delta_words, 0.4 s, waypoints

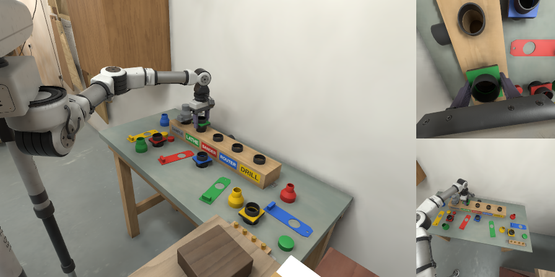R -16 534 1084, 1 100 0, -72 1 -70, 57. Base. Camera 640, 2 49 87, 100 -3 0

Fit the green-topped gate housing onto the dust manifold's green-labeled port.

R down 32 tipaway 0 close 11 B500500500
